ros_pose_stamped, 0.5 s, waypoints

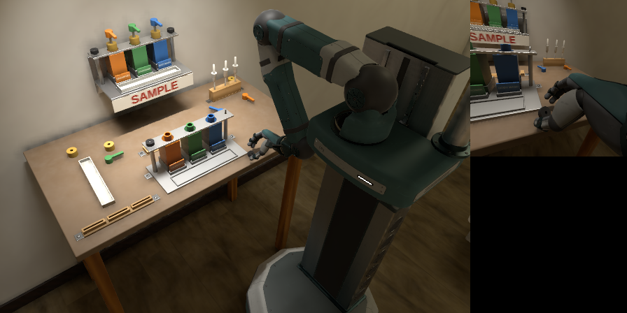R 96 -347 872, 44 -47 -77, -57 -80 16, 45, tips 15 17 125, 21 77 125, 4 77 125. Base. Camera 738 371 1720, -46 -58 -67, -79 61 2
pose: {position: {x: 0.0956, y: -0.3469, z: 0.8722}, orientation: {x: 0.904, y: -0.262, z: 0.291, w: 0.173}}
gripper: {position: 0.0452}
thumb: {thumb_x: 0.0151, thumb_y: 0.0166, thumb_z: 0.1246}
index: {index_x: 0.0212, index_y: 0.0768, index_z: 0.1253}
middle: {middle_x: 0.0044, middle_y: 0.0768, middle_z: 0.1253}
base: {forward: 0.0000, left: 0.0000, turn_left: 0.000}

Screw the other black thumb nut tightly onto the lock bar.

pose: {position: {x: 0.0955, y: -0.3474, z: 0.8581}, orientation: {x: 0.904, y: -0.252, z: 0.289, w: 0.189}}
thumb: {thumb_x: 0.0152, thumb_y: 0.0165, thumb_z: 0.1246}
index: {index_x: 0.0212, index_y: 0.0768, index_z: 0.1252}
middle: {middle_x: 0.0045, middle_y: 0.0761, middle_z: 0.1253}
base: {forward: 0.0000, left: 0.0000, turn_left: 0.001}
